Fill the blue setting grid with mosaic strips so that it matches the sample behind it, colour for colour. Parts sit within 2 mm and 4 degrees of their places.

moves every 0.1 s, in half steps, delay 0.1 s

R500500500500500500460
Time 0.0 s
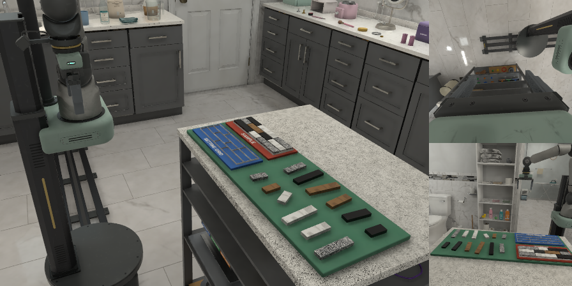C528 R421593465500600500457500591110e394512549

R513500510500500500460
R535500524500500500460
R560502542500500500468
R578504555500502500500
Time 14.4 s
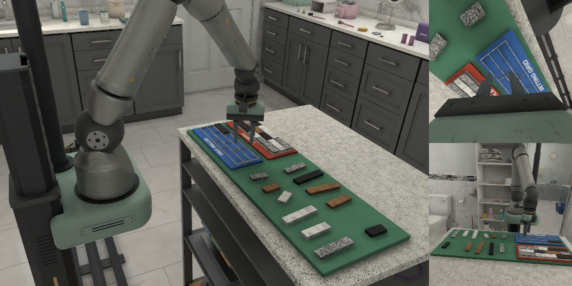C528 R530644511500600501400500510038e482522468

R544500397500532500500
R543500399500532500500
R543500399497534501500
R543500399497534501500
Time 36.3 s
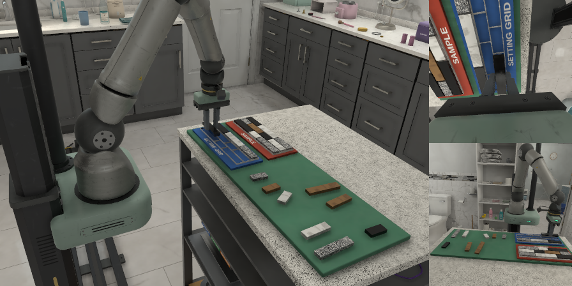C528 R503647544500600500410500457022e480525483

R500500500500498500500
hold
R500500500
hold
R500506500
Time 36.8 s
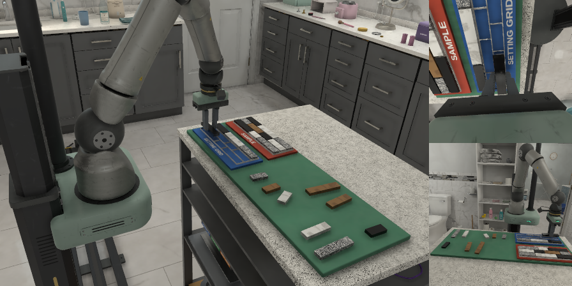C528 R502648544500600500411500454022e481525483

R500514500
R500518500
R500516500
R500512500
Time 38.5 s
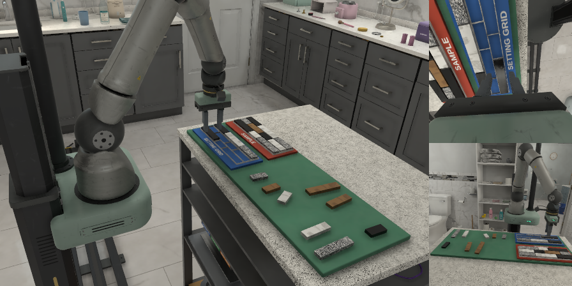C528 R505646539500600500406500465038e479523480

R551490415500526500500
R552494414500526500500
R552498414500524500500
R552500414500524500500
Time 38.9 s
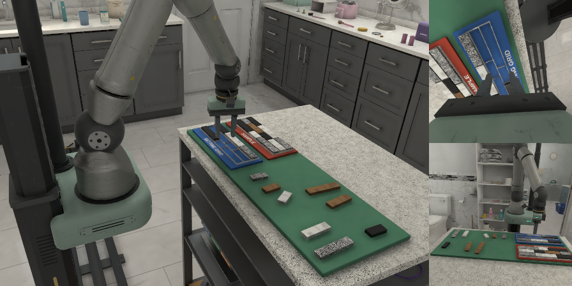C528 R516644521500600500401500484038e478520470

R552500414500526500500
R551500415500526500500
R552500414498524499500
R552500414498524499500
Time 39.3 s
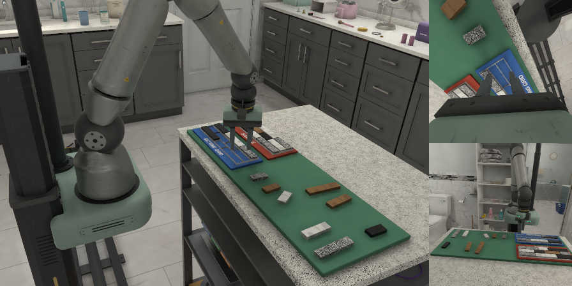C528 R527644502500600501400500504038e478520462

R551502415500526500500
R552502414500526500500
R552504414500526500500
R552506414500526500500
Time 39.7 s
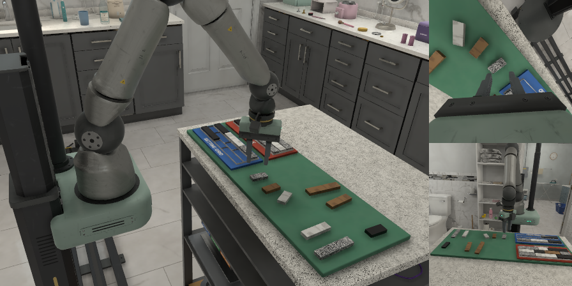C528 R538644482500600500403500523038e481521456

R550512417498526499500
R544516426498524499500
R536518439500522500500
R527518455500522500500
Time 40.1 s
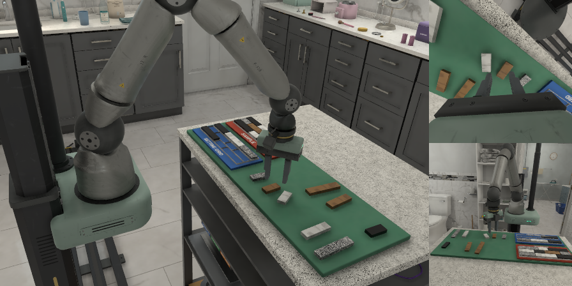C528 R549646464500600500409500541038e486524450

R516514474500516500500
R508508488498508499500
R502504495498504499500
hold
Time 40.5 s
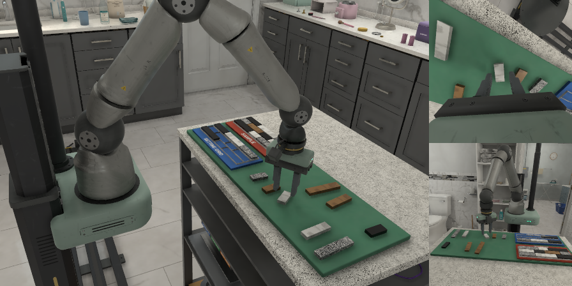C528 R553649457500600500414500552038e490527448

hold
hold
R502512501
R502524501
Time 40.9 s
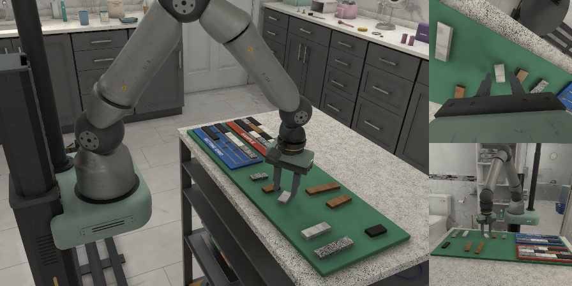C528 R553650457500600500415500552038e490527448

R502522501
R500512500
hold
R500502500
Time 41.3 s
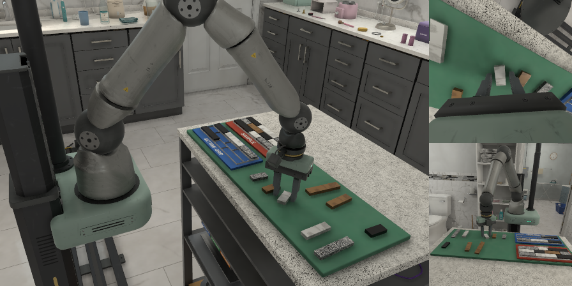C528 R553654457500600500415500552038e493529448

hold
hold
R500500500500500500462
hold
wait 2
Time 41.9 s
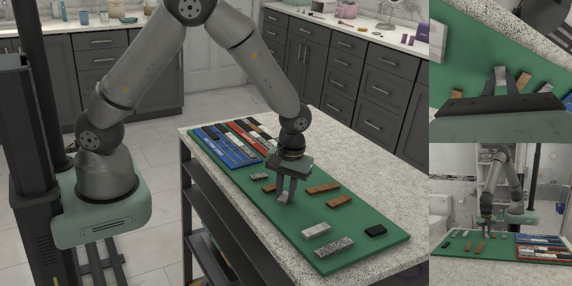C528 R553654457500600500415500552022e493529448

R500496500500498500500
R498480505500492500500
R492464514500484500500
R478462534500476500500
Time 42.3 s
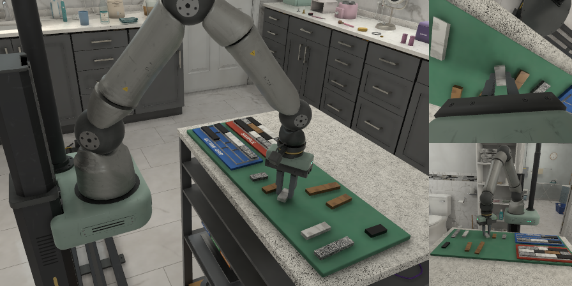C528 R553651458500600500413500548022e492528448

R467470555502470501500
R454478574502468501500
R447484584500468500500
R446490587500470500500
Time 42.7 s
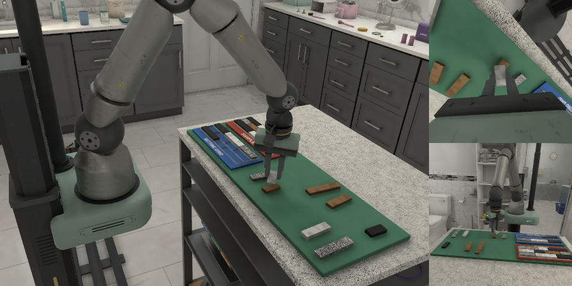C528 R545645471500600500404500528022e484523451

R445494589500470500500
R446498587500468500500
R445500589500468500500
R446500587502470501500
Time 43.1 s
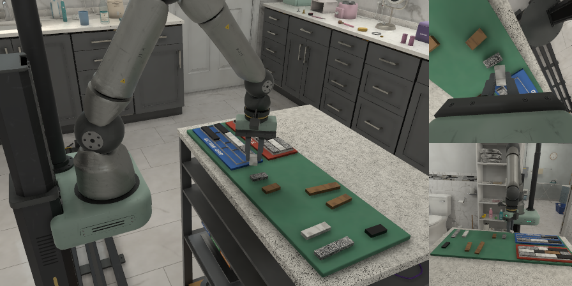C528 R533644491500600500400500504022e479520458

R446500587502470501500
R446504587500468500500
R447506588500468500500
R451508581500468500500e512510527
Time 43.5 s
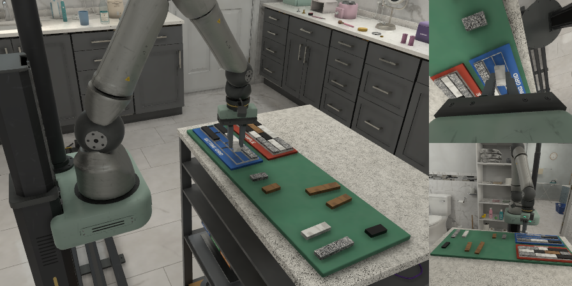C528 R521644511501600500402501480022e477519465

R456512570500470500500
R467514553502472501500
R477512538502476501500
R488508521500486500500
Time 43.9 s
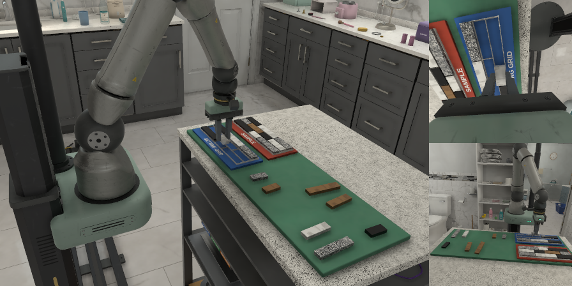C528 R512647525500600500409500459022e480522471

R493504510500494500500
hold
hold
hold
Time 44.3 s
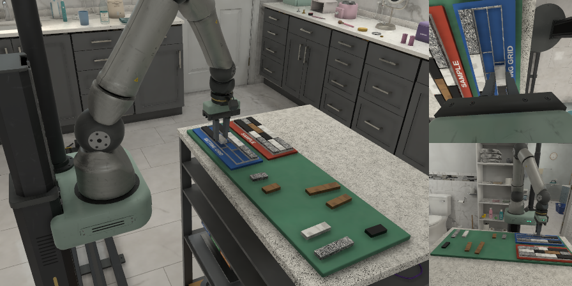C528 R511648527500600500411500455022e481523473

R502510501
R500518500500498500500
R500520500
R501514498500500500500
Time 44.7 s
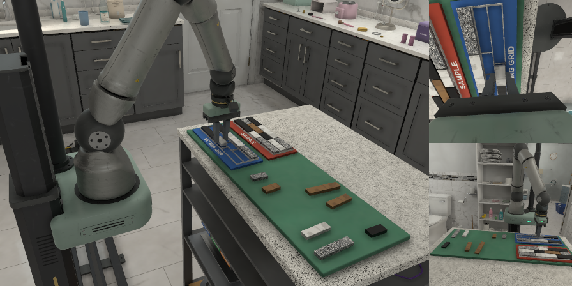C528 R511650527500600500411500454022e482523473

R500508500
hold
hold
hold
R500500500500500500516
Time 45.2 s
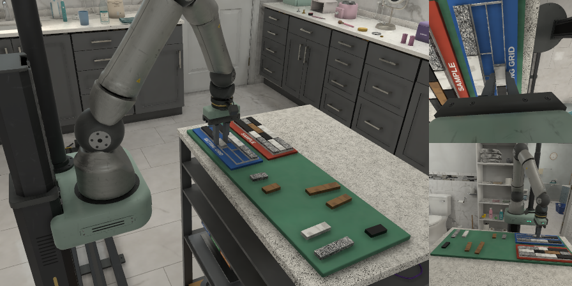C528 R511652527500600500411500454022e484524474

hold
hold
hold
R502492496500504500500
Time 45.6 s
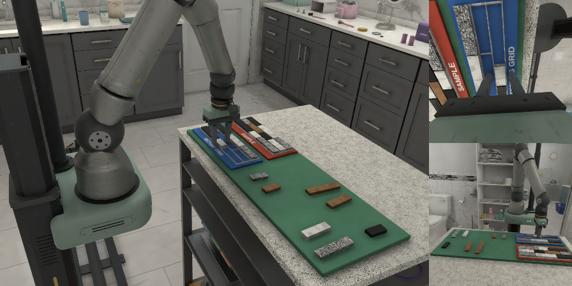C528 R511652527500600500411500454038e484524474

R507476490500512500500
R514468473500520500500
R526472452500528500500
R537480431500532500500
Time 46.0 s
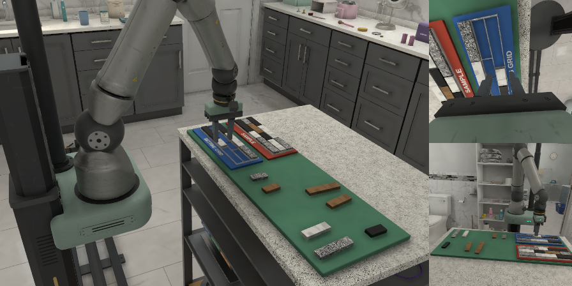C528 R514647522500600500407500464038e480522472

R547486416500532500500
R552492409499532502500
R553496406499532502500
R553498406500532500500
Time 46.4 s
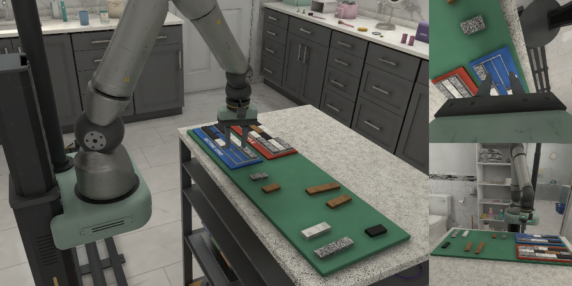C528 R524644504500600500401500488038e477519464

R552498407500532500500
R552500407498532499500
R551502407498532499500
R551500405500532500500
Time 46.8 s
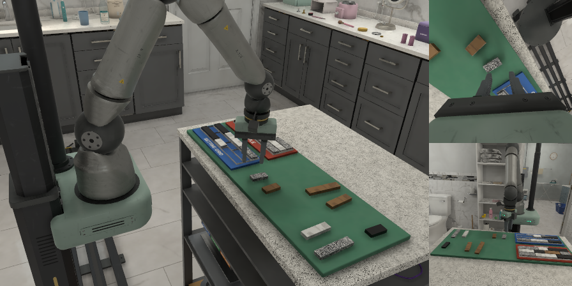C528 R535644483500600500401500513038e478520457

R553500406500532500500
R552500407498532499500
R552500407498532499500
R553500406500532500500
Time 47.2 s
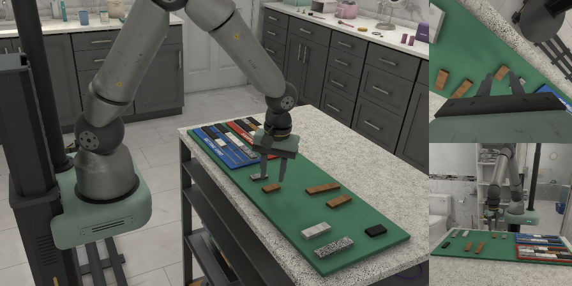C528 R546644462500600500407500537038e482522450

R551502405500532500500
R551502407500532500500
R552502407498532499500
R552504407498532499500
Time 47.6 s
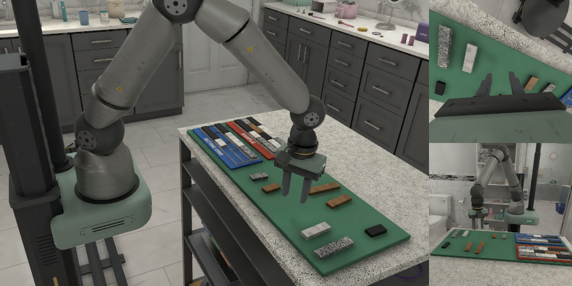C528 R558644441499600501419499559038e488526442

R552506409500530500500
R549510410500532500500
R546516417500532500500
R538520434499530497500
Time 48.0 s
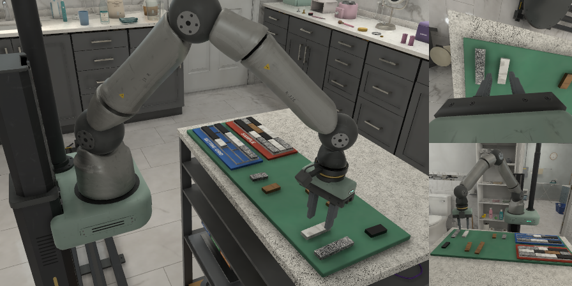C528 R569646421499600501436499577038e496533435

R528520453499526497500
R517514472500520500500
R508508486500512500500
R502504495
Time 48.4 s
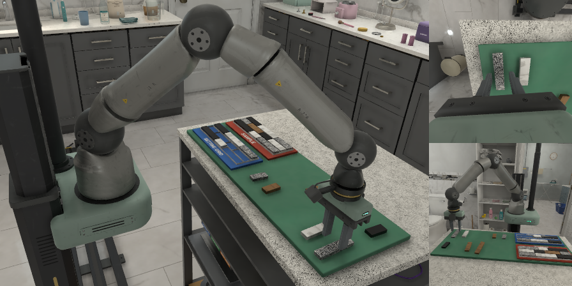C528 R574650412500600501450499587038e501540431

hold
hold
R502512501
R502524501
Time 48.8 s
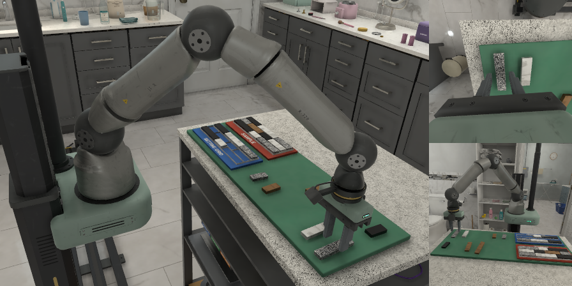C528 R574650411500600500451500587038e502540431

R502522501
R502514501
hold
hold
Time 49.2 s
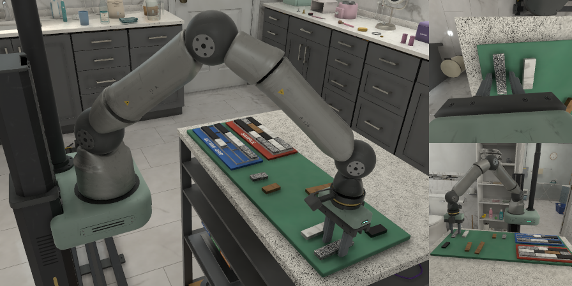C528 R575654411500600500451500587038e503543430

hold
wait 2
R497500501500500500462
hold
R500500500
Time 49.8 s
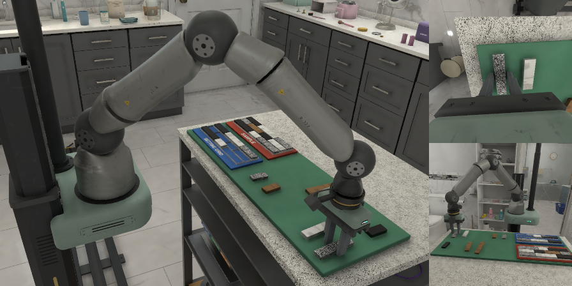C528 R574654412500600500451500587022e503542430

hold
R499490502500496500500
R497470507500486500500
R488460523500478500500
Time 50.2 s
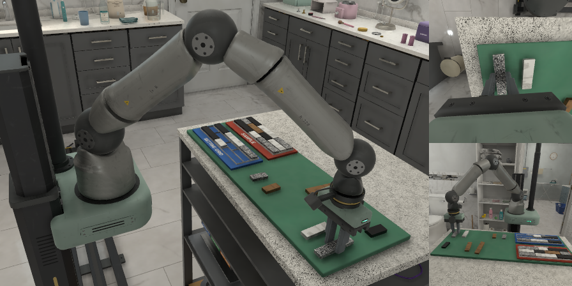C528 R574653412500600500449500586022e503542430

R475464546500470500500
R462472564500466500500
R456480579500466500500e462460522
R451488585500466500500
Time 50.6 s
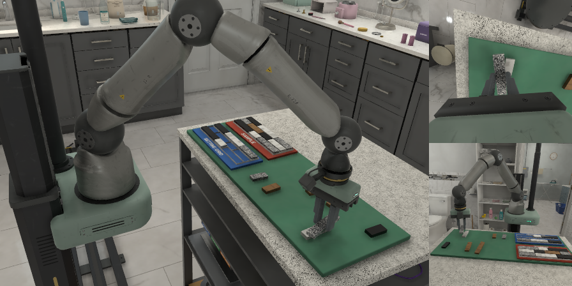C528 R568645423500600500430500572022e497535434

R450492587499466502500
R450496587499464502500
R452498588500464500500
R450498587502466501500
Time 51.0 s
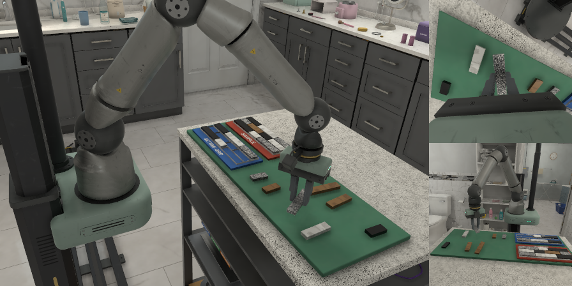C528 R557644442500600500414500550022e489527441

R450498587502466501500
R450500587500466500500
R450500587500466500500
R452498588500466500500
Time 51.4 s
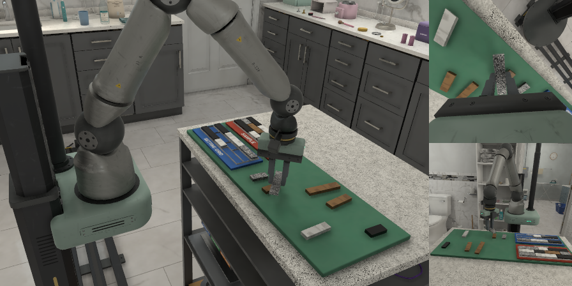C528 R546644462500600500404500526022e483523447

R452498588500464500500
R450500587502464501500
R450502587502466501500
R451502585500466500500
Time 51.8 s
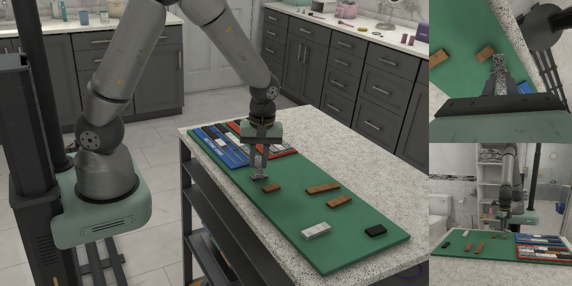C528 R536644481500600500400500499022e479520454

R450504587499466502500
R453508584499466502500
R458512575500466500500
R466514561502466501500
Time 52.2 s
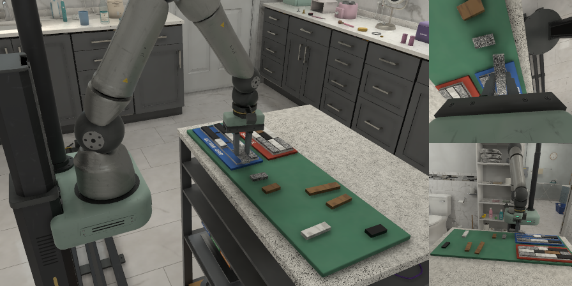C528 R525645500500600499404500473022e478520460

R475512546502470501500
R485510528500480500500
R492506514500488500500
R496504505
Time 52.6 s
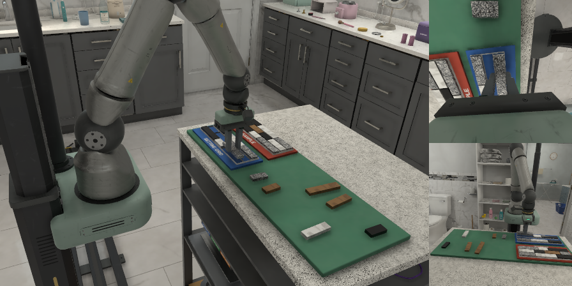C528 R520648509500600500411500455022e480521464

hold
R500500500
hold
hold
R501508498
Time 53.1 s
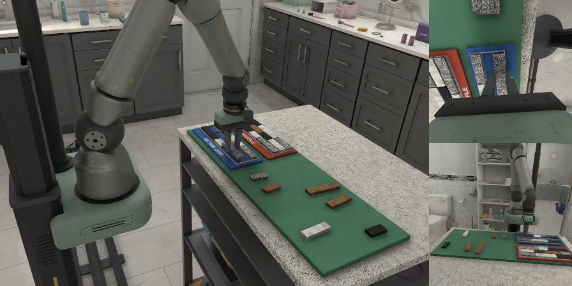C528 R520648509500600500411500454022e481521465

R501516498
R501518498
R500514500
R500508500
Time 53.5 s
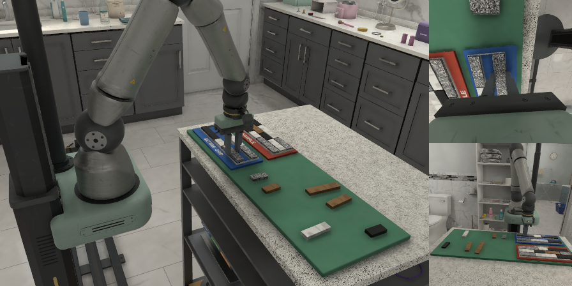C528 R520651509500600500411500454022e483522465

hold
hold
R500500500500500500516
hold
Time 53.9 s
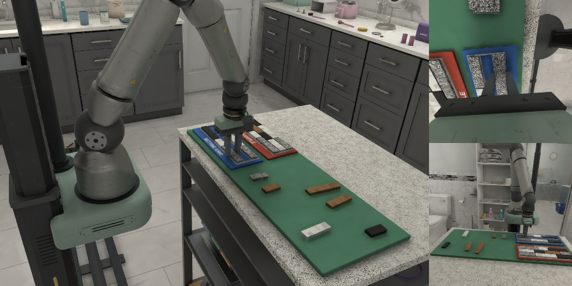C528 R520652509500600500411500454023e484523466

hold
hold
R500496500500502500500
R501484498500510500500
R502470496500520500500
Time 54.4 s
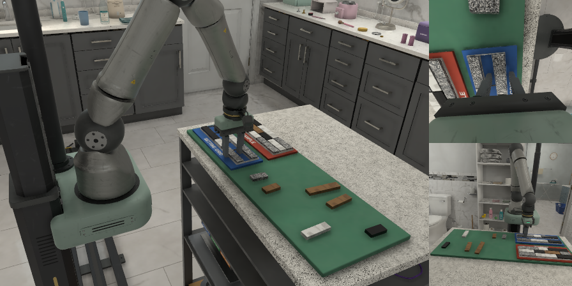C528 R520652509500600500411500455038e483523466

R506468492500528500500
R511474485500534500500
R514484478500538500500
R516490474500540500500
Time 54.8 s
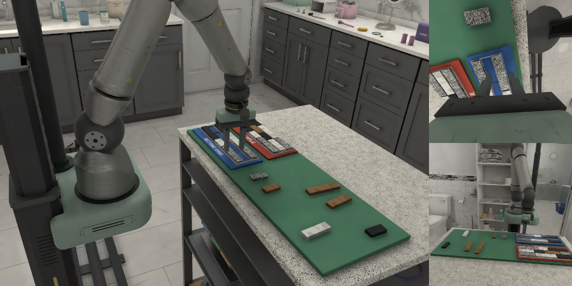C528 R522646507500600500404500473038e478520464

R518494475500538500500
R518496475500538500500
R515498476500538500500
R516498474500538500500
